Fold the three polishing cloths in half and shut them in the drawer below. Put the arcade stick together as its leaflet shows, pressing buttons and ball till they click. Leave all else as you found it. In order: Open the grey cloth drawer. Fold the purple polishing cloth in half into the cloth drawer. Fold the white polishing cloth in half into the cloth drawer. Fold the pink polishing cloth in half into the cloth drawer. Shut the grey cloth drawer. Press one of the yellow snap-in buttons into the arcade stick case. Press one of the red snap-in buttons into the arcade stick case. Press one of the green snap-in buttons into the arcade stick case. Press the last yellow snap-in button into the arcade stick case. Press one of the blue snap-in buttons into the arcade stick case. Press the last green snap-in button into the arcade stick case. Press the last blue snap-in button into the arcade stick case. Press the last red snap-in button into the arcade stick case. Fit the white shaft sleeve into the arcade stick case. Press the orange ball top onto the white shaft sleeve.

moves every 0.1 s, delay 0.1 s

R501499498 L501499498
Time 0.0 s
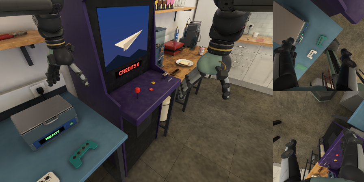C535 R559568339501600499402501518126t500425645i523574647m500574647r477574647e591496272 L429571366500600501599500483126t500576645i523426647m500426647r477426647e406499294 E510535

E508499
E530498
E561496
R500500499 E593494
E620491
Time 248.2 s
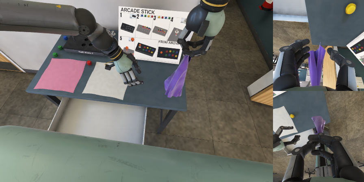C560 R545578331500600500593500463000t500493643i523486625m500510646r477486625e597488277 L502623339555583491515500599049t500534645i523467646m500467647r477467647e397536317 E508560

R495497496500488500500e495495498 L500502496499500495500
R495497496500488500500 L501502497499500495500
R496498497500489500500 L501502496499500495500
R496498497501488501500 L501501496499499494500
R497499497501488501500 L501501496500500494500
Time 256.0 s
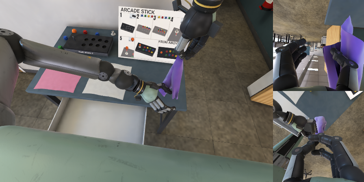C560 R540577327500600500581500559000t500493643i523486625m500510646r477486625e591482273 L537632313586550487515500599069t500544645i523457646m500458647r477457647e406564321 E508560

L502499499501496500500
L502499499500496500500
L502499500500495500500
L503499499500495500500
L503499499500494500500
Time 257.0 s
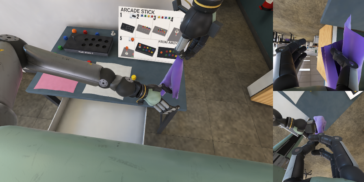C560 R540577327500600500581500559000t500493643i523486625m500510646r477486625e591482273 L540632313587550503497500600069t500544645i523457646m500458647r477457647e406569320 E508560

L503499499501494500500
L504499499500494500500
L504500498500494500500
L503500498500494500500
L503500499500494500500
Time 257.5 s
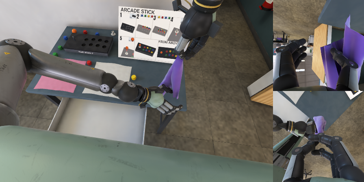C560 R540577327500600500581500559000t500493643i523486625m500510646r477486625e591482273 L542632313585550513484500599069t500544645i523457646m500458647r477457647e408573320 E508560

L503499499500494500500e506504501
L503499498500495500500
L503499498500495500500
L503500498501494500500
L503500499501495500500
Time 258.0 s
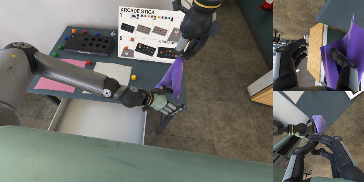C560 R540577327500600500581500559000t500493643i523486625m500510646r477486625e591482273 L543632313584550523474500597069t500544645i523457646m500458647r477457647e411576320 E508560

L502499499500496500500
L502499499500496500500
L502499499500497500500
L502499499500498500500
L501499499500498500500
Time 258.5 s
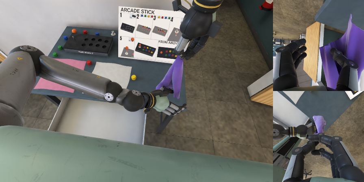C560 R540577327500600500581500559000t500493643i523486625m500510646r477486625e591482273 L545632314582550528468500595069t500544645i523457646m500458647r477457647e413578320 E508560

hold
hold
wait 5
L500500500501499500500
L500500501501498500500
L501500501500498500500
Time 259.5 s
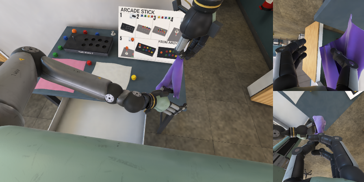C560 R540577327500600500581500559000t500493643i523486625m500510646r477486625e591482273 L545632314581550530466500594069t500544645i523457646m500458647r477457647e414579320 E508560

L501499502500498500500
L501499502500498500500
L500499502500498500500
L500499502500498500500
L500500502500498500500
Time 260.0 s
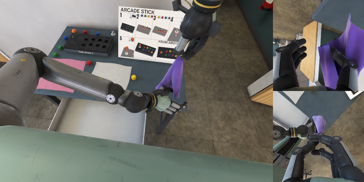C560 R540577327500600500581500559000t500493643i523486625m500510646r477486625e591482273 L545632315580550533462500593069t500544645i523457646m500458647r477457647e414580320 E508560

L501500502500498500500
L501499502500498500500
L500499502500498500500
L500500501500498500500
L500500501501498500500
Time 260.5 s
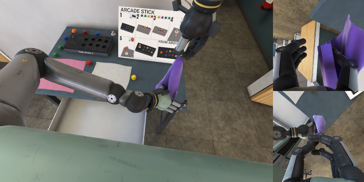C560 R540577327500600500581500559000t500493643i523486625m500510646r477486625e591482273 L545632317579550536459500591069t500544645i523457646m500458647r477457647e415581320 E508560

L500499501
L500499500500499500500
hold
hold
hold
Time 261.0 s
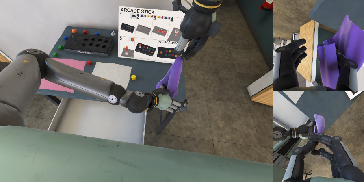C560 R540577327500600500581500559000t500493643i523486625m500510646r477486625e591482273 L545632318578550537457500590069t500544645i523457646m500458647r477457647e416581320 E508560

hold
hold
hold
hold
hold
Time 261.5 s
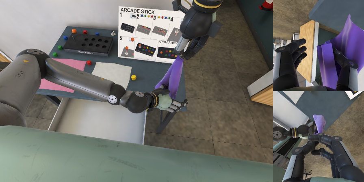C560 R540577327500600500581500559000t500493643i523486625m500510646r477486625e591482273 L546632318578550537457500590069t500544645i523457646m500458647r477457647e416581320 E508560

hold
hold
hold
hold
hold
